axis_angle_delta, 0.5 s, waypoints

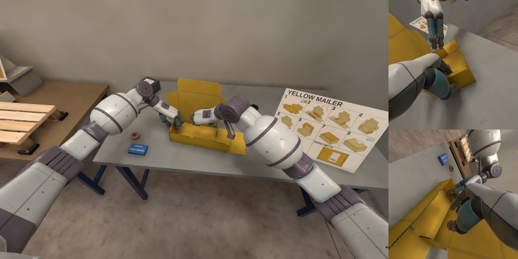R 697 -14 925, 53 -6 -84, 9 100 -2, 35, tips 21 31 153, 30 86 155, 6 86 155. L 731 162 846, 0 -8 -100, 8 99 -8, 6, tips 23 -55 148, 30 -79 155, 6 -83 153. Base. Head 3 49. Camera 159 4 1497, 65 4 -76, 6 -100 0

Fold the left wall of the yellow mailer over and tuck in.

right position: -3.6 6.4 2.5; rotation: -0.40 -0.83 -0.40 20.0; gripper: 4.0; thumb: 0.1 -0.2 0.0; index: 0.0 0.2 0.0; middle: 0.0 0.2 0.0
left position: -0.1 0.0 -0.3; rotation: 0.70 0.54 0.47 0.2; gripper: 0.0; thumb: 0.3 -2.0 -0.9; index: -0.1 1.9 -0.7; middle: 0.0 0.6 -0.2
base: 0.0 0.0 0.0
